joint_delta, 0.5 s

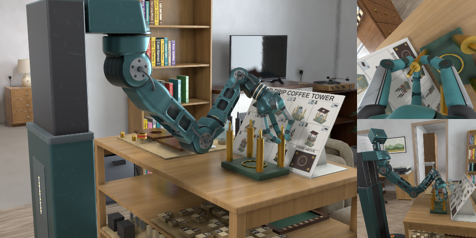R joints -9 41 98 -55 -98 -137, 610 -56 951, 25 -28 -93, -42 83 -36, 18, tips 0 -16 152, 16 9 152, -16 9 151. Torso joints 563. Base. Camera -428 -1109 1273, 51 84 -18, 86 -52 -1

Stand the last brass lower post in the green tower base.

R500499498501502502513t500490501i507504501m492504501 B500500500
